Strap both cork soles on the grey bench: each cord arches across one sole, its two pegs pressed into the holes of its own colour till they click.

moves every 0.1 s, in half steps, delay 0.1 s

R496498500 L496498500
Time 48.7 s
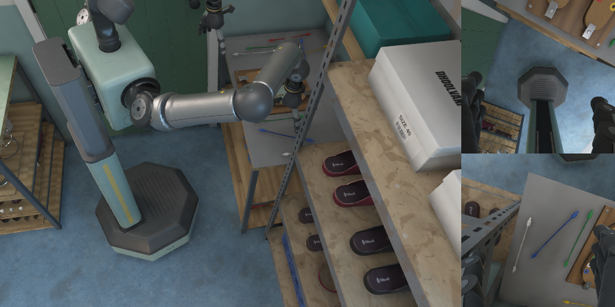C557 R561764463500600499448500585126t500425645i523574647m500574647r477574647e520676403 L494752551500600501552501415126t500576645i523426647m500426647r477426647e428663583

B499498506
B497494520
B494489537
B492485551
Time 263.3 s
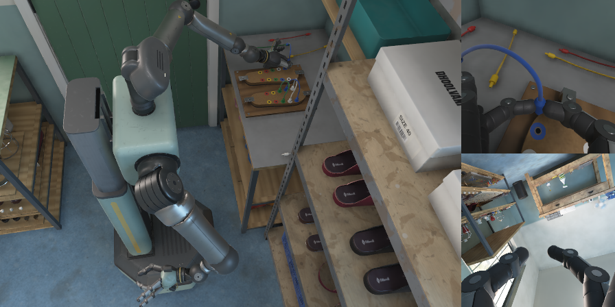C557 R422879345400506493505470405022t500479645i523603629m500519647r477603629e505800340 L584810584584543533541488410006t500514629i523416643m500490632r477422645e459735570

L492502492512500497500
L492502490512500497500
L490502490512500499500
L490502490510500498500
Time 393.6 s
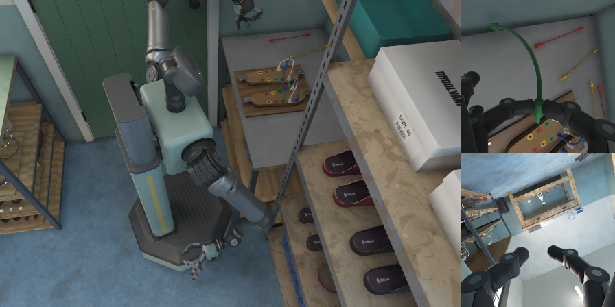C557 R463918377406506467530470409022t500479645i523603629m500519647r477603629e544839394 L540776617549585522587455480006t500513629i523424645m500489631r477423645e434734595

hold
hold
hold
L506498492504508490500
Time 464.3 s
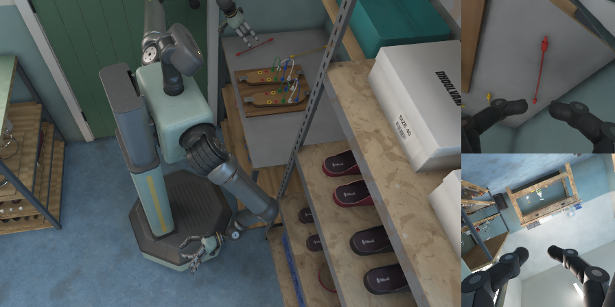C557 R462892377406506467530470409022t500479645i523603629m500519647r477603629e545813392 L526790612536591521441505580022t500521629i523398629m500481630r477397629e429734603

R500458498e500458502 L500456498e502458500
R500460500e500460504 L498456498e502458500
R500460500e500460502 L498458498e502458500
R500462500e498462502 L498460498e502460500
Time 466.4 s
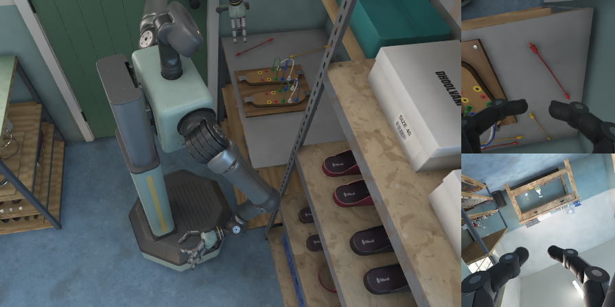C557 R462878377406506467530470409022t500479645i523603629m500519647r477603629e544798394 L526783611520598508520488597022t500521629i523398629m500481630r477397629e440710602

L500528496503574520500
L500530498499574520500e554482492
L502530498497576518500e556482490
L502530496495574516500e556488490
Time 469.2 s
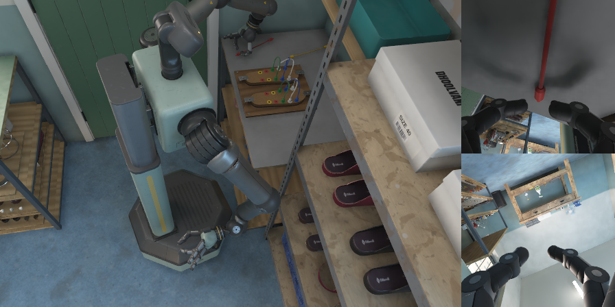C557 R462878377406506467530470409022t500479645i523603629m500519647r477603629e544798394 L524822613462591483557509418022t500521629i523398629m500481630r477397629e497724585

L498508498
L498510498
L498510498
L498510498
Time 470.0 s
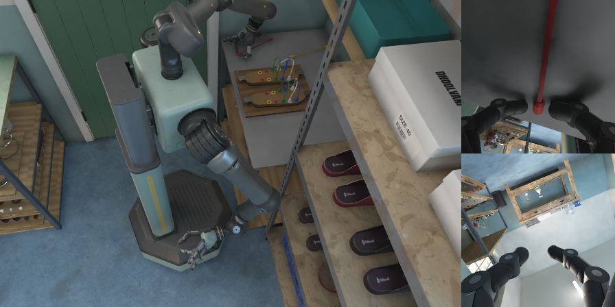C557 R462878377406507467530470409022t500479645i523603629m500519647r477603629e544798394 L524826613462591484556508418022t500520628i523398629m500481630r477397629e497727584

L498496500
hold
hold
hold
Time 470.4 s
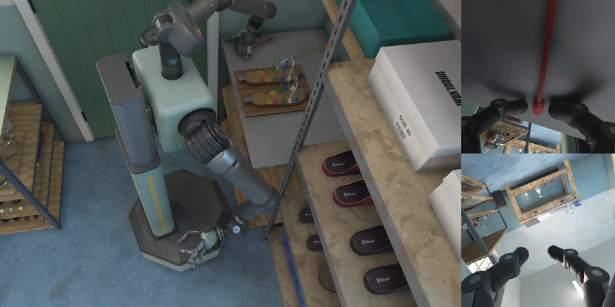C557 R463878377406506467530470409022t500479645i523603629m500519647r477603629e544798394 L524826613462591484556509418022t500520629i523398629m500481630r477397629e497727584

hold
Lt500497500m500503500
Lt500495500m500505500
hold
Lt500496500m500505500
Lt500497500m500505500
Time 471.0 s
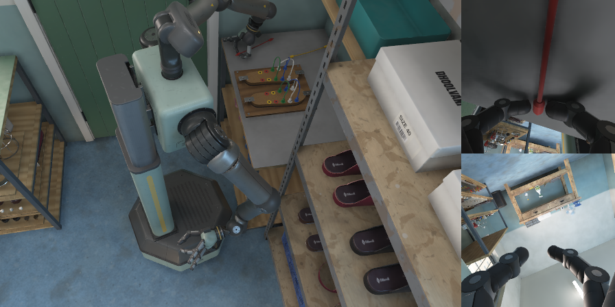C557 R463878377406506467530470409022t500479645i523603629m500519647r477603629e544798394 L524826613462591484556509418013t500516629i523398629m500486630r477397629e497727584

Lt500497500m500505500
Lt500497500m500505500
Lt500501499m500501499r500501501
Lt500499498i500503503m500504497r500504504
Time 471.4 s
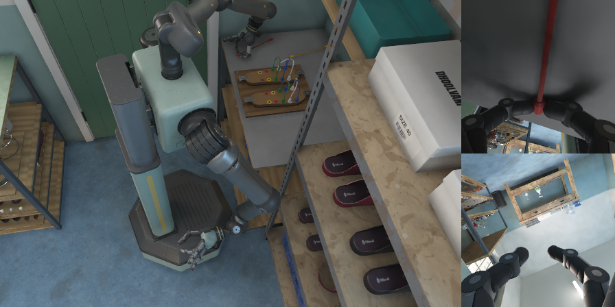C557 R463878377406506467530470409022t500479645i523603629m500519647r477603629e544798394 L524826613462591484556509418008t500515629i523398629m500489631r477397629e497727584

Li500506505r500506505
Lt500497499m500505498r500506505
L496500498i500506505r500506505
L498502498i500506505r500506505
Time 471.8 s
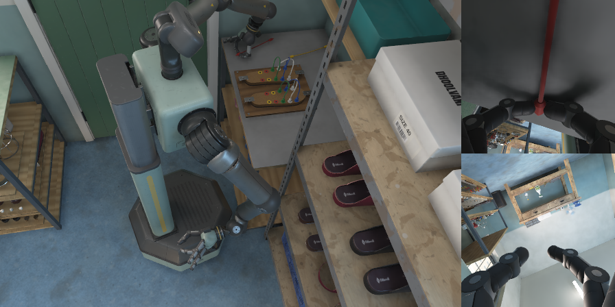C557 R463878377406506467530470409022t500479645i523603629m500519647r477603629e544798394 L524826613462591484556509418008t500515628i523401632m500490630r477403634e497727584

L498502498t500497499i500506505r500506505
L496504498i500507505m500505498
Li500507505
hold
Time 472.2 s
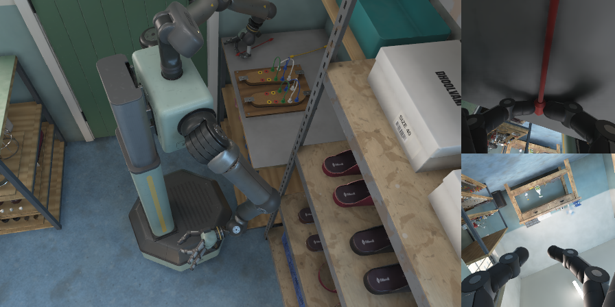C557 R462878377406506467530470409022t500479645i523603629m500519647r477603629e544798394 L524826613462591485556510418007t500515628i523402633m500490630r477409638e497727584

hold
Lt500495498m500508496r500499499
L498500498498500498500t500487493m500520487r500498498
L498480498500500494500t500479485m500530474
L498452498500500490500t500476481m500534467r500502501e465448521
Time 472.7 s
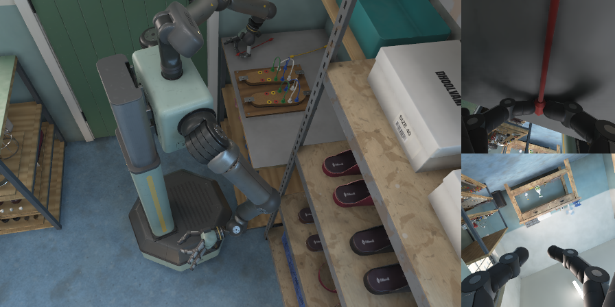C557 R463878377406506467530470409022t500479645i523603629m500519647r477603629e544798394 L524824613463592485556509418007t500514629i523406636m500490631r477408638e495725586

L498420498503500480500t500476482i500507504m500534468r500507504e428418535
L502396494507500468500t500479485i500507504m500531473
L508392492510498458500t500482487i500507504m500528478r500507504
L514394491512498452500t500484488i500507504m500526480r500507504
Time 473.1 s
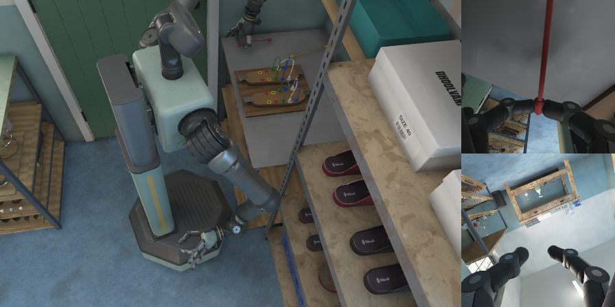C557 R463878377406506467530470409022t500479645i523603629m500519647r477603629e544798394 L526808613480597489557502418006t500513629i523413640m500489631r477414641e480710593

L527402487514500447500t500482486i500507504m500529476r500507504
L535410483514500445500t500480484i500507504m500531472
L545420480514500447500t500478482m500534468r500503501
L551430478514500449500t500476480m500536464e421534513
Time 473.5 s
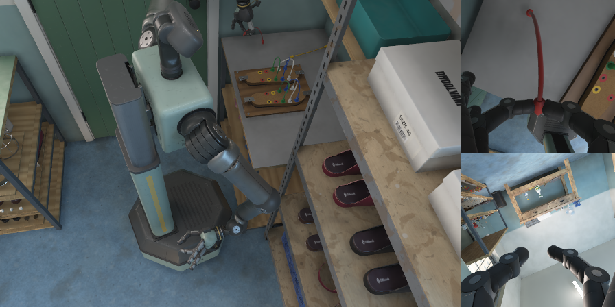C557 R462878377406506467530470409022t500479645i523603629m500519647r477603629e544798394 L535786609525597501555486418006t500513629i523421645m500489631r477421645e444706601

L551446478512498456500t500477481m500535466r500501500
L545462482510498464500r500501500
L537474484507500474500
L525486487503500484500t500479484i500502501m500532471r500504502
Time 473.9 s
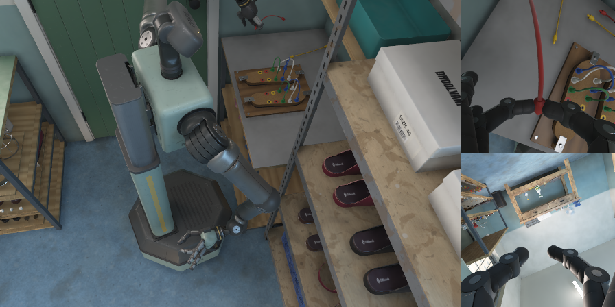C557 R462878377406506467530470409022t500479645i523603629m500519647r477603629e544798394 L545777606550586508551478417006t500513629i523422645m500490631r477423645e436711602

L512494493t500482487i500504502m500528477r500507503
Lt500486490m500524482
Lt500488492i500501500m500521485r500502501
Li500498499r500498499
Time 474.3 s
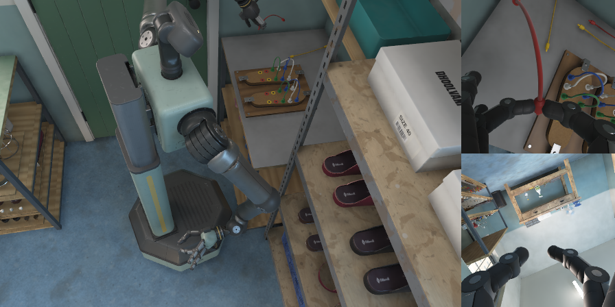C557 R463878377406506467530470409022t500479645i523603629m500519647r477603629e544798394 L547776605553585508550476417006t500514629i523425647m500490632r477429648e435712602

Lr500496498
hold
L498498498502500500500i500499499r500496498
hold
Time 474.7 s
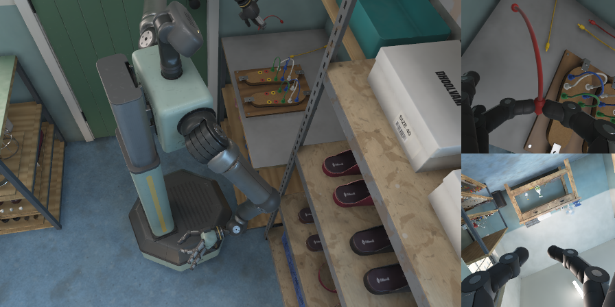C557 R462878377406506467530470409022t500479645i523603629m500519647r477603629e544798394 L547776605553585508550477417006t500514629i523423646m500490632r477425646e435712602

L500498498
hold
hold
L498498498
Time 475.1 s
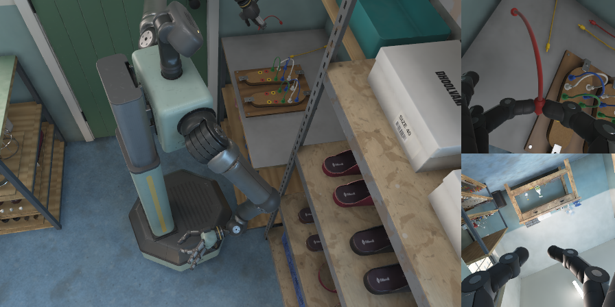C557 R462878377406506467530470409022t500479645i523603629m500519647r477603629e544798394 L547776605553585508550477417006t500514629i523423645m500490632r477423645e436712602

hold
hold
R500504500
R500510500e502510500 Le502506498
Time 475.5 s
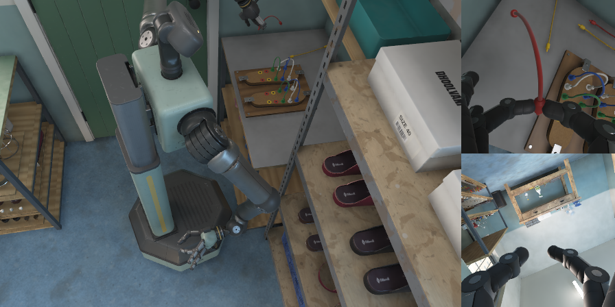C557 R463878378406506467530470409022t500479645i523603629m500519647r477603629e544798394 L547776605553585508550477417006t500514629i523423645m500490632r477423645e436712602

R498514498e502516498 Le502512498
R498518498e502520496 L498496498e502514498
R500522498e500524500 Le502514498
R500528498e500528502 Le502518498
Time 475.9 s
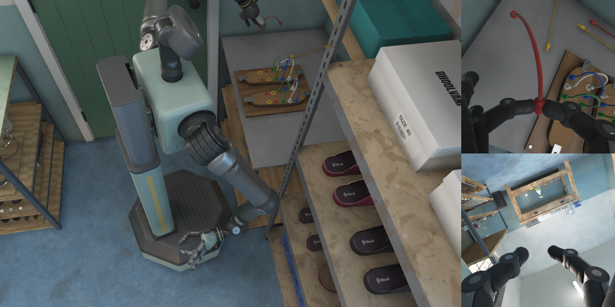C557 R462882377406506467530470409022t500479645i523603629m500519647r477603629e544803394 L547776605553585508550477417006t500514629i523423645m500490632r477423645e436715602

R498532500e502532502 Le504520496
R498536500e502536500 Le504520496
R500538498e502538500 Le504524496
R500540498e500540500 Le504524496
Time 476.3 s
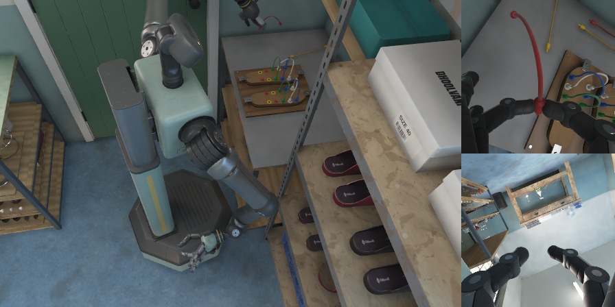C557 R462890377406506467530470409022t500479645i523603629m500519647r477603629e544811394 L547776605553585508550477417006t500514629i523423645m500490632r477423645e436720601

R500540500e500540500 Le506524494
R498542500e500542502 Le506524494
R500544498e500544502 L498496498e506524494
R500544498e500544502 Le506524494
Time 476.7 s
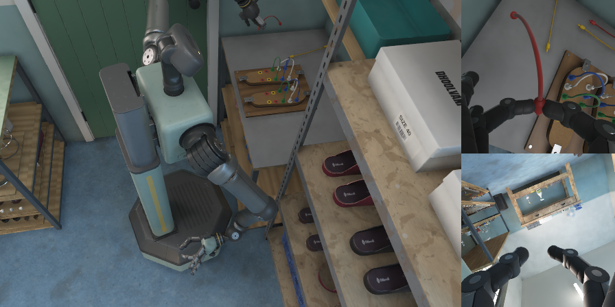C557 R463899377406506467530470409022t500479645i523603629m500519647r477603629e544820394 L547776605553585508550477417006t500514629i523423645m500490632r477423645e437725600

R498544500e500544500 Le506524494
R498540500e502540498 Le506522492
R500540498e502540498 L498498496e506522492
R500536498e502536498 Le508520494
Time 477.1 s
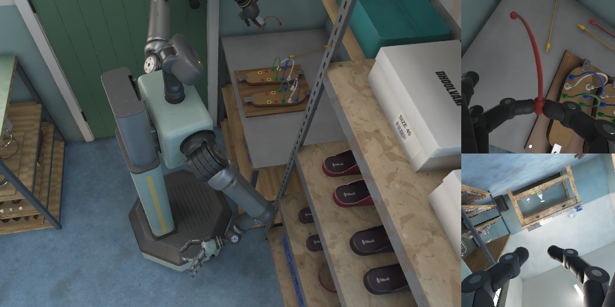C557 R462909377406506467530470409022t500479645i523603629m500519647r477603629e544829394 L547776605553585508550477417006t500514629i523423645m500490632r477423645e438730599

R500534500e500534500 Le508520494
R500530500e500530500 Le506516494
R500526500e500526502 L498500498e504512494
R498522498e500522502 Le504512496
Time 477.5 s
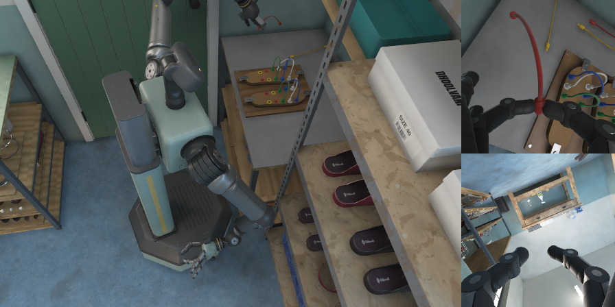C557 R463915377406506467530470409022t500479645i523603629m500519647r477603629e544836394 L547776605552585509550477417006t500514629i523423645m500490632r477423645e439734597

R498518500e500518502 Le504510496
R500512500e500514500
R500506500e500508500
hold
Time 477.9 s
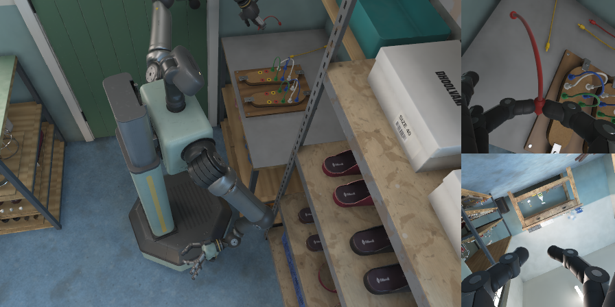C557 R463918377406506467530470409022t500479645i523603629m500519647r477603629e544839394 L547776605552585509550477417006t500514629i523423645m500490632r477423645e439736597

hold
L506498490494494490500
L519496483487484479500
L531490487479476469500
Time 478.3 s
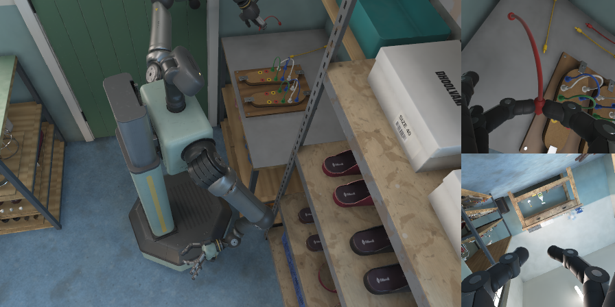C557 R462918377406506467530470409022t500479645i523603629m500519647r477603629e544839394 L549776603558581508553470421006t500514629i523423645m500490632r477423645e437738598

L540490490480470463500
L533530475495478470500t500486491m500523482
L520570453513488481500t500484489m500526479
L508590442526494489500t500482487m500529475
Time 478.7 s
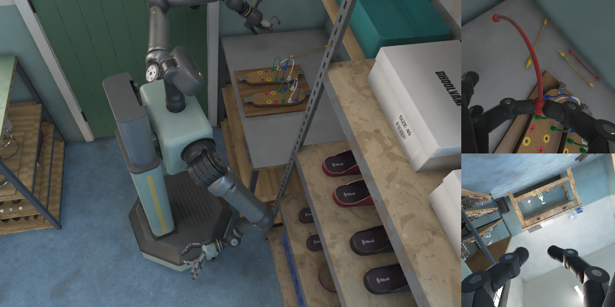C557 R462918377406506467530470409022t500479645i523603629m500519647r477603629e544839394 L557782598572568515556455431006t500514630i523423645m500490632r477423645e434747601

L505592440532496493500t500485490i500502501m500525480r500502501e516508505
L505588438538498494500t500488492m500521484e540492500
L509580440540498494500i500501500r500501501
L512564448538498494500r500499500
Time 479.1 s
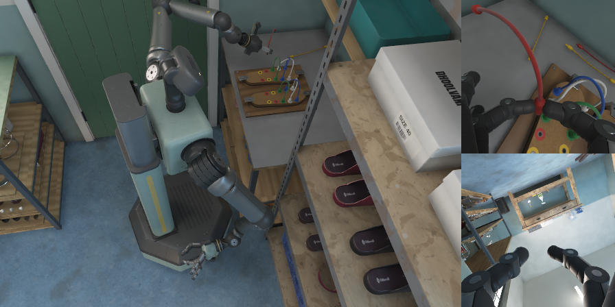C557 R462918377406506467530470409022t500479645i523603629m500519647r477603629e544839394 L558801585575557533556472422006t500514629i523424646m500490632r477424646e442747601

L514550459532498495500
L511536472522498497500
L509526484514500497500
L502512494506500498500
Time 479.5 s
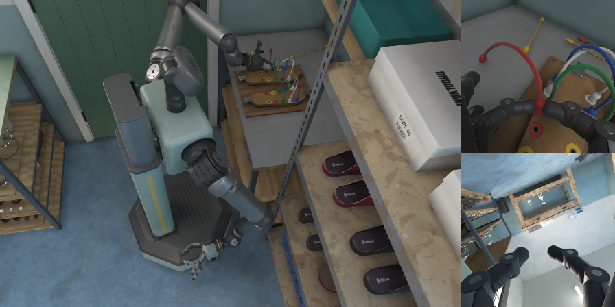C557 R463918377406506467530470409022t500479645i523603629m500519647r477603629e544839394 L561810579576548543556485419006t500514629i523424645m500490632r477423646e458744598

Li500499500
hold
hold
hold
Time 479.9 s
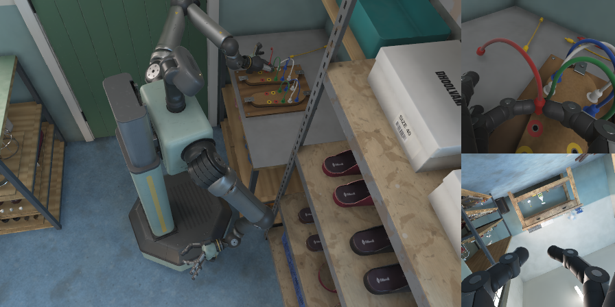C557 R462918377406506467530470409022t500479645i523603629m500519647r477603629e544839394 L561810579576548544556485419006t500514629i523423645m500490632r477423646e458744598

hold
hold
hold
hold
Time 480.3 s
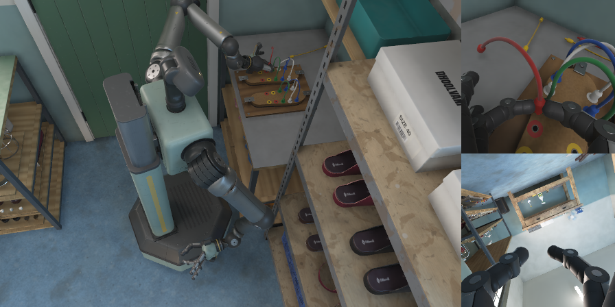C557 R462918377406506467530470409022t500479645i523603629m500519647r477603629e544839394 L561810579576548544556485419006t500514629i523423645m500490632r477423646e458744598

L496500498504500500500
L494502494510500498500t500489493m500520485
L492504490514498497500m500519486
L490506490516498499500
